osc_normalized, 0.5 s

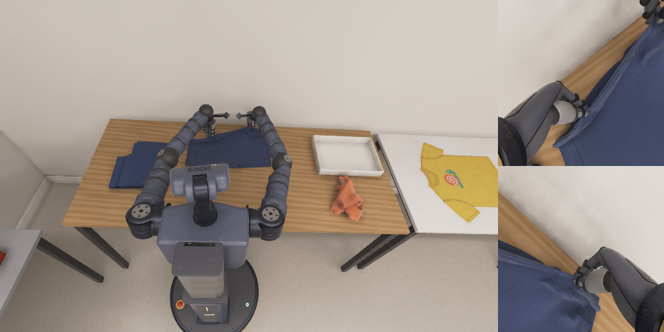R 781 -179 71, 2 0 -100, 99 16 2, 0, tips 17 42 125, 21 53 126, 6 51 127, -13 47 122, -28 49 109. L 709 42 59, -27 0 -96, -96 0 27, 0, tips 16 -45 125, 23 -56 127, 2 -50 125, -13 -47 122, -27 -49 109. Base. Camera -324 -88 1152, 60 -6 -80, -1 -100 7

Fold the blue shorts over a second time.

[0.117, -0.007, -0.124, 0.007, -0.026, -0.021, 0.99, 0.000, 0.000, 0.000, 0.000, 0.000, 0.000, 0.000, 0.000, 0.000, 0.000, 0.000, 0.000, 0.000, 0.000, 0.000, 0.081, -0.004, -0.076, -0.007, 0.083, -0.002, 1.00, 0.000, 0.000, 0.000, 0.000, 0.000, 0.000, 0.000, 0.000, 0.000, 0.000, 0.000, 0.000, 0.000, 0.000, 0.000, 0.000, 0.000, 0.000]
